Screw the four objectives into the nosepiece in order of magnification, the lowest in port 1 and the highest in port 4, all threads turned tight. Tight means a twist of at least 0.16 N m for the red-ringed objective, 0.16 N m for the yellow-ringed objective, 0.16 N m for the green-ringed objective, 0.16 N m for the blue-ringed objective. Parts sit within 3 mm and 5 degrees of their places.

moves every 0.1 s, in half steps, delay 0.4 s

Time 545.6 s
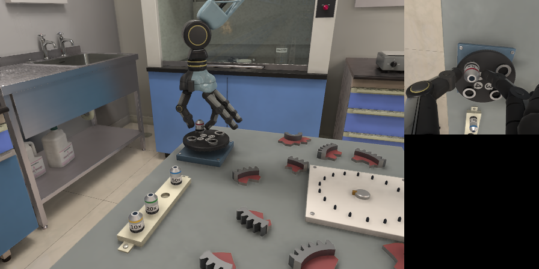C523 R495582472500600500595500468036t500470676i530625657m500529678r470625657e580435474

Rt500507500m500494499
Rt500508499m500493498
Rt500508499m500493498
Rt500508499m500493498
Rt500508499
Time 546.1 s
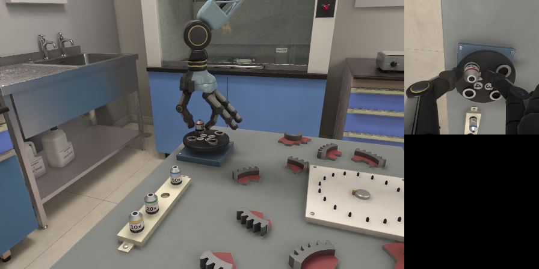C523 R495582472500600500595500468031t500472676i530625657m500526678r470625657e580435474

Rm500493498
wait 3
R502500499500528500500e500500500
R502500499500558500500
R503500501500580500500e454454469
R504500500499592498500e418426442
R503498501499598498500e421432440
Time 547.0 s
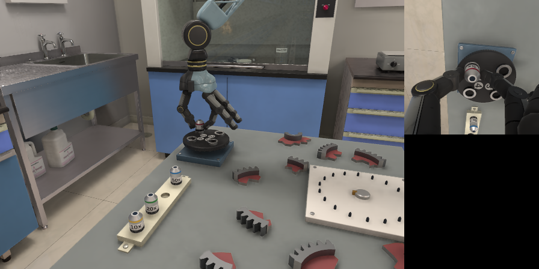C523 R494582472500600500594500466024t500477676i530625657m500524677r470625657e580435474

R503498503499600498500
R506500504500602500500m500494498
R505500502500604500500
R506498500501596497500
R506498500501584497500
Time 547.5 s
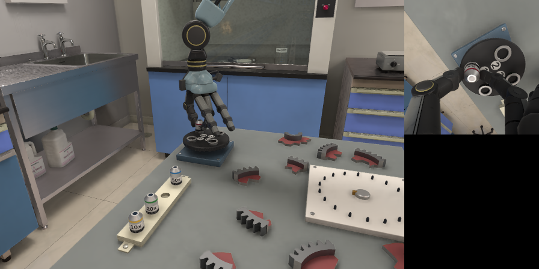C523 R494582472500600500546500411024t500476677i530625657m500523677r470625657e566422464

R506500500500560500500
R504498499500530500500
R504498499
hold
hold
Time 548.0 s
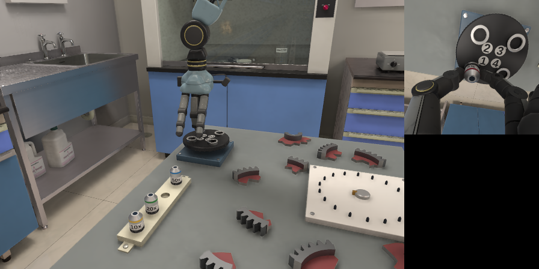C523 R494582472500600500472500404024t500476677i530625657m500524677r470625657e559418457

R504500499500528500500
R506500498500558500500
R506498498500586500500
R503498497500602500500
R503500497500610500500
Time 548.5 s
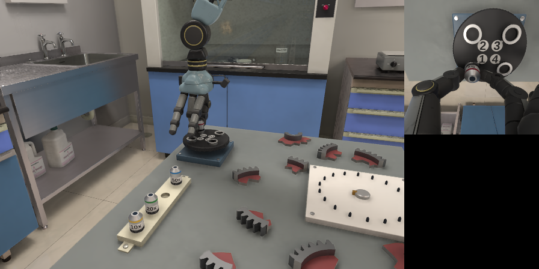C523 R494582472500600500459500409024t500477677i530625657m500524677r470625657e557417456

R503498497499608498500
R503498497500596500500
R501498497502576499500
R501498497502544499500
R499500498500518500500
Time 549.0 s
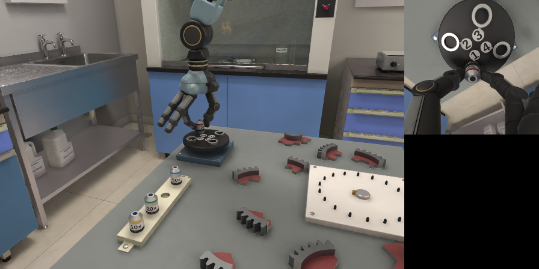C523 R495582472499600500409499459024t500477677i530625657m500524677r470625657e550414449

hold
hold
R499498498500526500500
R499498498500558500500
R499498498500586500500
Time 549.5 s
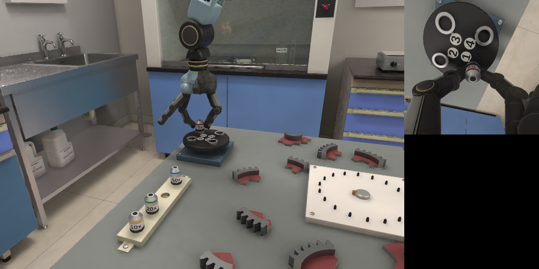C523 R495582472500600500401500513024t500477677i530625657m500525677r470625657e545413443

R499498496502600499500
R499498496502608499500
R499498498502608499500
R500500500500596500500
R500500500501576502500
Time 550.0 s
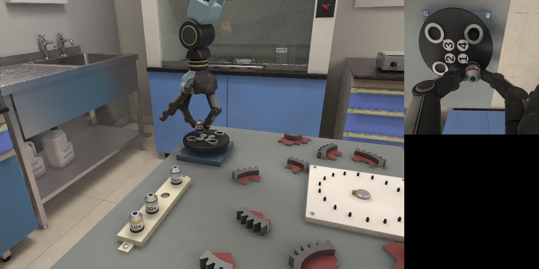C523 R495582472500600499416500554024t500477677i530625657m500525677r470625657e540413437

R498500501503544501500
hold
hold
hold
Rt500512495i500497503m500486496r500497503
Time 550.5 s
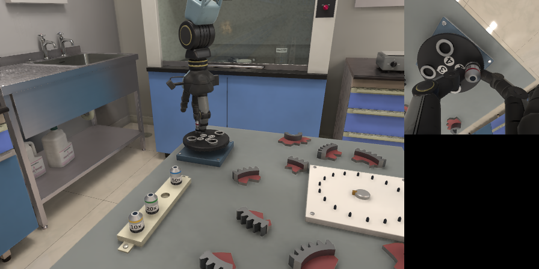C523 R495582471500600499482500598024t500477677i530625657m500525677r470625657e533413429

Rt500524490i500493506m500470488r500493506
Rt500532484i500493506m500457478r500493506
Ri500492506r500492506
R498498501500508500500i500492506r500492506e503498503
R498498501500524500500i500492506r500492506
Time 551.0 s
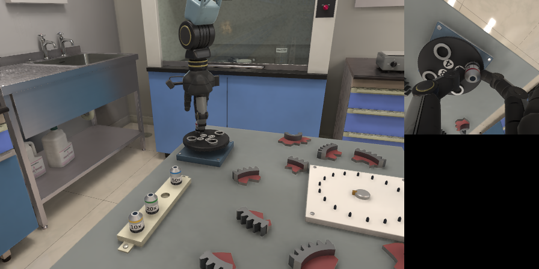C523 R495582471500600500485500599023t500478676i530624658m500524677r470623658e533413428

R496498501500534500500i500492505r500492505
R496498501500538500500i500492505r500492505
R496498501500532500500i500492505r500493504
Ri500492504r500492504
hold
